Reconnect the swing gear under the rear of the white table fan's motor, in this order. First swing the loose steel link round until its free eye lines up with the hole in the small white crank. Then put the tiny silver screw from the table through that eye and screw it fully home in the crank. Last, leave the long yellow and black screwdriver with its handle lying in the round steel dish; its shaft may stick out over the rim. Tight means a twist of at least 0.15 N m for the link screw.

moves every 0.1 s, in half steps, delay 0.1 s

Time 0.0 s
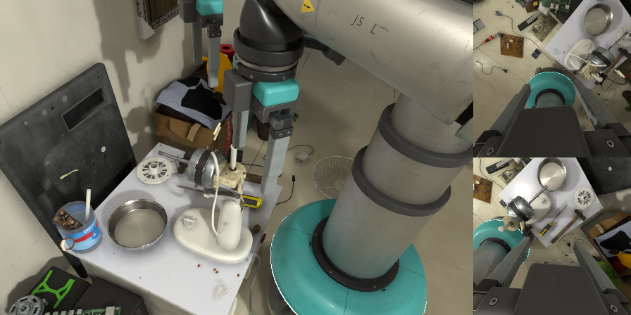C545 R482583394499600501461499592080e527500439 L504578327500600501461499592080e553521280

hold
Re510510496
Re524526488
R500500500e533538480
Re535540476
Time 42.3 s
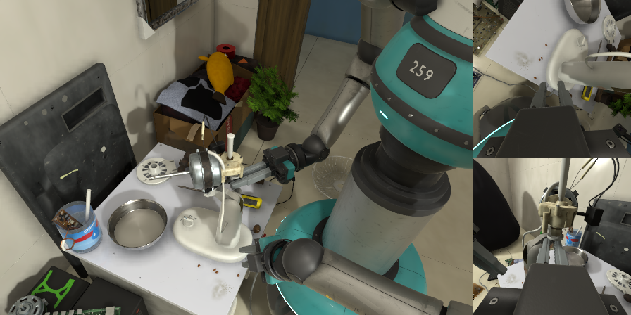C545 R498636369412507454454500589008e579577423 L508664340467582547479445581020e577590273

R500500497500484500500
R501498499500470500500
R501498499500462500500
R501498499500462500500
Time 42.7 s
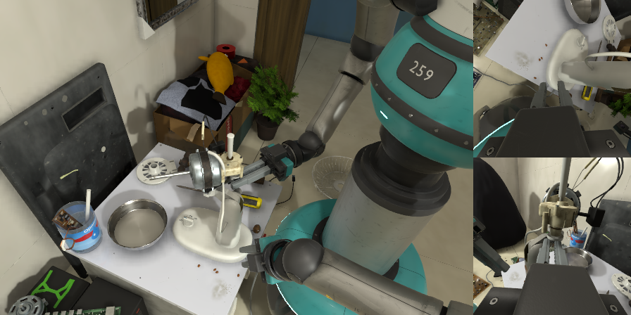C545 R498636369417507444444500583008e574575428 L508664340467582547479445581020e577590273

R500498500499462501500
R500498500499462501500
R500498500500462500500
R500498500500462500500
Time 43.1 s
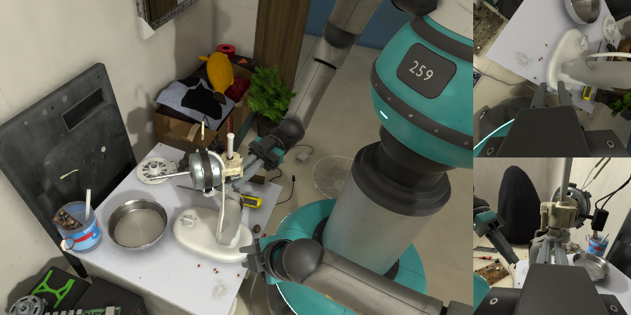C545 R498636368437507423422500563008e559572436 L508664340467582547479445581020e577590273

R500498500500462500500
R500498500499462501500
R500498500499464501500
R499498499500464500500
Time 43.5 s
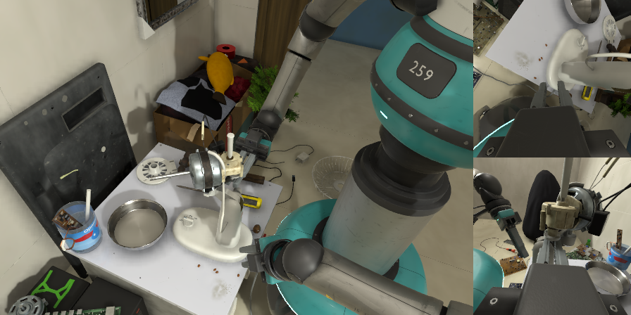C545 R499636368459508409409500541008e544570439 L508664340467582547479445581020e577590273

R499498499500462500500
R499498499499462501500
R499498499499464501500
R497498497500466500500
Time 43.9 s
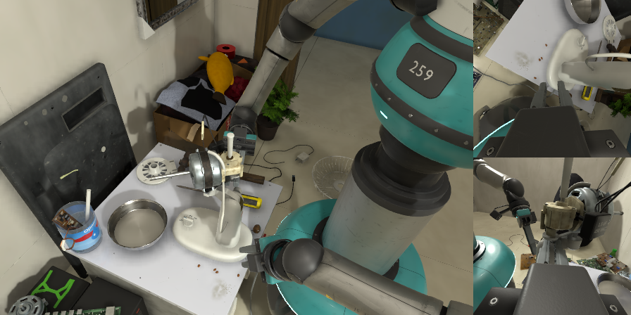C545 R499636369490507401401500510008e533571436 L508664340467582547479445581020e577590273

R497498497500478500500
R497498497499494501510
R500498497499500501507
hold
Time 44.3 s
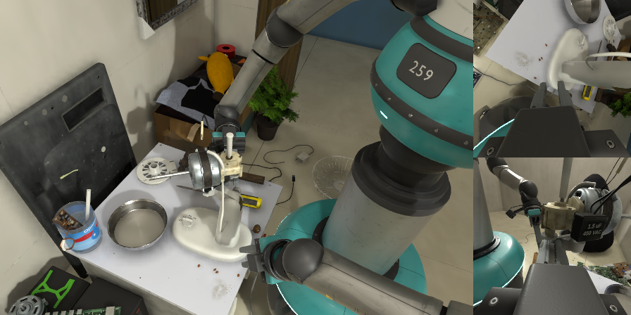C545 R499636369507507400400500493013e527572433 L508664340467582547479445581020e577590273

R500502500
hold
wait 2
R500500500499528499500
R501502501499554499500
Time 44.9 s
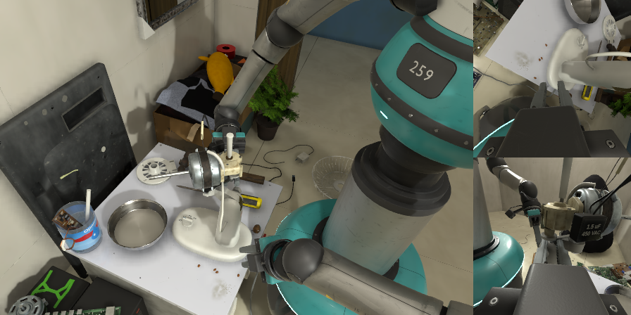C545 R499636368506507400400500493015e527572433 L508664340467582547479445581020e577590273

R503502503500564500500
R499500501500566500500
R499500501500566500500
R499500501500564500500
